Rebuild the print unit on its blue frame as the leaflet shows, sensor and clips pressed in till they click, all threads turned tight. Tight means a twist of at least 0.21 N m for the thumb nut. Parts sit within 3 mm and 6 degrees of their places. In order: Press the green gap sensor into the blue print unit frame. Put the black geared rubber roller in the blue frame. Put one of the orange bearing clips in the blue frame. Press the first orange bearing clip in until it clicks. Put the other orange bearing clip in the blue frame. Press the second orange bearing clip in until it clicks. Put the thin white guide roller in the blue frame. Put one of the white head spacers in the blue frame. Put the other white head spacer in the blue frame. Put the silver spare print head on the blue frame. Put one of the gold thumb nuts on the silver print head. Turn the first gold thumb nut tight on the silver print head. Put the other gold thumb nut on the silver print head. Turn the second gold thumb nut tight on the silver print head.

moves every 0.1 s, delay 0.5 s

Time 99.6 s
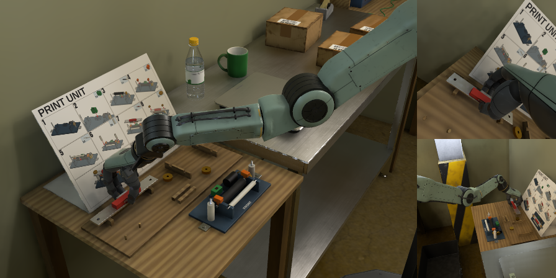C534 R442701487500600500420500560024t520536648i531579649m509579649r487549573e554631484

R521474501
R527481502
R534490503
R540495503
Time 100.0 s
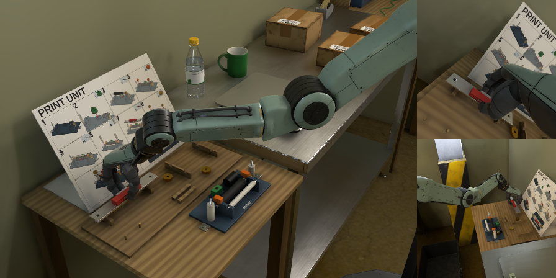C534 R443698487500600500420500560024t520536648i531579649m509579649r487550570e555633484

R546498503
R550500503
R551500503
R552500504
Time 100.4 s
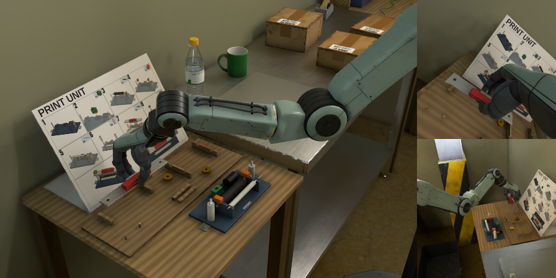C534 R452686488499600500420499560024t520536648i531578649m509579649r487551568e564642485

R553501504
R552501503
R552502503
R548504504
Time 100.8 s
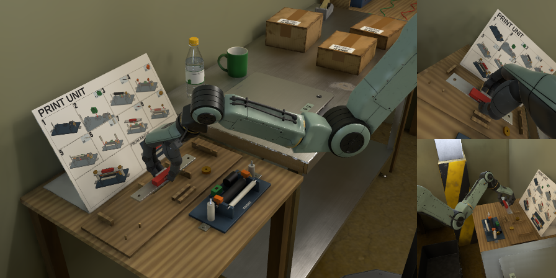C534 R472685489499600500420499560024t520536648i531578649m509579649r487551568e580655487

R535506503
R522507502
R510506501
R504503500
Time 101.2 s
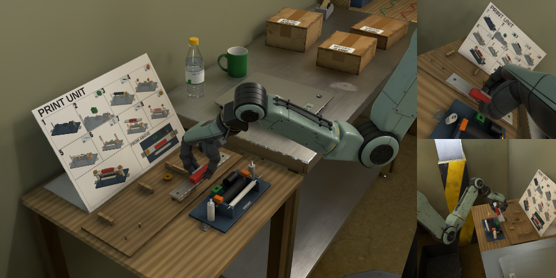C534 R495685491499600500420499560024t520536648i531578649m509579649r487551568e600665489

hold
hold
hold
hold
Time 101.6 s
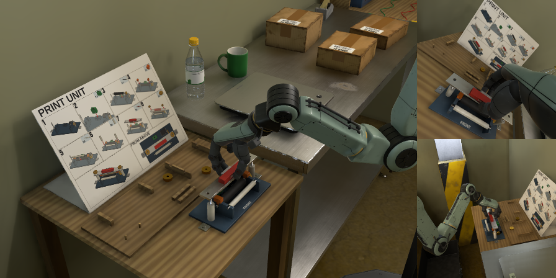C534 R512687492499600500420499560024t520536648i531578649m509579649r487551568e614669491

hold
hold
hold
R500501501499499500500
R500503502
